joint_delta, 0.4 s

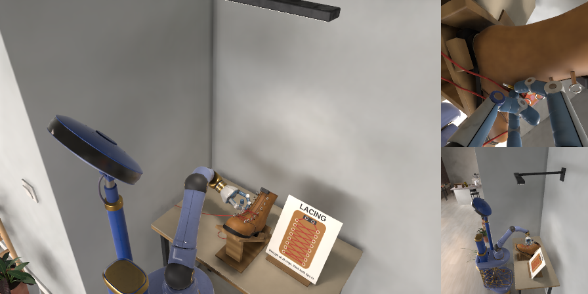R joints -25 42 4 86 -59 102 136, 519 10 976, -3 -95 -31, 1 -31 95, 14, tips 0 28 98, 9 3 135, -7 3 134. Torso joints 442. Base. Camera -516 -618 2174, 65 50 -57, 62 -78 2

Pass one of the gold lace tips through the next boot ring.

R496500501493501507496486t500499499i496500499m503499498
